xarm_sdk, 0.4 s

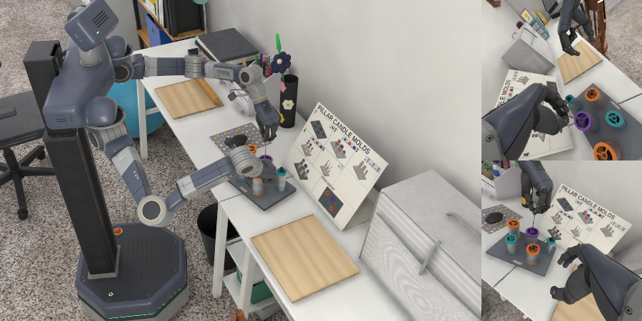R 553 -268 202, -13 22 -97, 86 50 0, 48, tips 15 15 124, 24 78 125, 7 79 126, -10 40 66, -22 40 59. L 611 -49 216, 3 2 -100, -44 90 0, 4, tips 14 -36 124, 24 -54 125, 6 -57 125, -10 -43 56, -21 -40 52. Base. Camera 376 -1467 1323, 8 76 -65, 99 -11 -1
right.set_servo_cartesian([553.4, -267.9, 202.2, -179.9, -14.9, 120.1])
right.set_gripper_position(423)
right.move_thumb(15.0, 15.4, 124.3)
right.move_index(23.8, 77.7, 125.0)
right.move_middle(6.8, 78.8, 125.5)
right.move_ring(-9.7, 40.4, 65.6)
right.move_little(-21.6, 39.6, 59.0)
left.set_servo_cartesian([611.4, -48.6, 216.3, 179.8, 1.7, -153.9])
left.set_gripper_position(40)
left.move_thumb(14.4, -36.2, 124.1)
left.move_index(24.0, -54.1, 124.6)
left.move_middle(5.8, -57.3, 124.9)
left.move_ring(-10.3, -43.2, 56.4)
left.move_little(-21.2, -40.1, 52.2)
base.move(0.0, 0.0, 0.0)

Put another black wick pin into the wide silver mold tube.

right.set_servo_cartesian([553.5, -268.0, 202.0, -179.9, -14.9, 120.1])
right.set_gripper_position(422)
right.move_thumb(14.9, 15.7, 124.2)
right.move_index(23.7, 77.4, 125.0)
right.move_ring(-9.8, 40.5, 65.2)
right.move_little(-21.4, 39.6, 59.1)
left.set_servo_cartesian([611.8, -48.2, 189.1, 179.8, 1.7, -153.9])
left.set_gripper_position(0)
left.move_thumb(13.5, -42.7, 122.1)
left.move_index(23.5, -52.6, 124.4)
left.move_middle(5.6, -51.6, 122.2)
left.move_ring(-10.6, -42.6, 55.7)
left.move_little(-20.5, -40.0, 52.7)
base.move(0.0, -0.2, 0.0)
